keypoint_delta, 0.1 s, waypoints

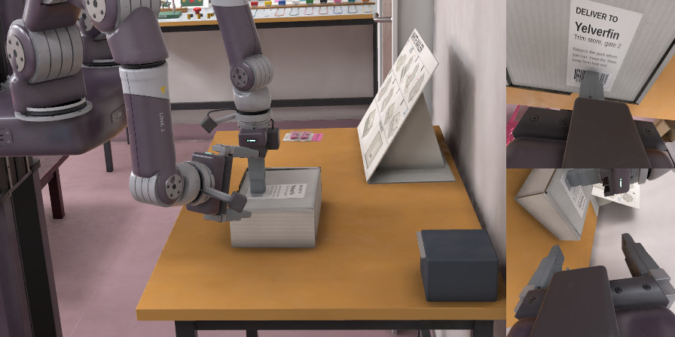R -41 492 1347, 56 31 77, 17 -95 26, 94. L -22 566 1530, 0 100 0, -13 0 -99, 0. Base. Camera 652, -2 33 94, 100 5 0

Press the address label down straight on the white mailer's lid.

R501501500 L501480500493500460503500540 B500501500
